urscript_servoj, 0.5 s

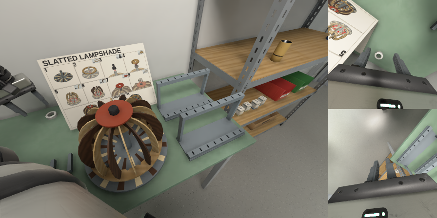R joints 115 54 -102 106 -74 94 -136, 420 -240 274, 1 0 -100, -13 99 0, 20. L joints 105 115 -104 89 -94 84 -134, 225 641 134, 12 1 -99, -94 33 -11, 64. Torso joints 423. Base. Head 26 46. Camera 113 35 498, 63 30 -72, 43 -90 0
servoj([2.0095, 0.9434, -1.7719, 1.8509, -1.2871, 1.6470, -2.3756]) # right
rq_move(210) # right
servoj([1.8409, 2.0033, -1.8157, 1.5559, -1.6396, 1.4617, -2.3447]) # left
rq_move(106) # left
set_torso([0.423])
set_base([0.000, 0.000, 0.0000])
set_head([0.4482, 0.7980])

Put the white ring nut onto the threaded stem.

servoj([2.0082, 0.9449, -1.7731, 1.8527, -1.2883, 1.6459, -2.3753]) # right
servoj([1.8395, 1.7894, -2.1995, 1.2499, -1.6297, 0.9564, -2.6872]) # left
set_base([0.000, 0.000, -0.0002])
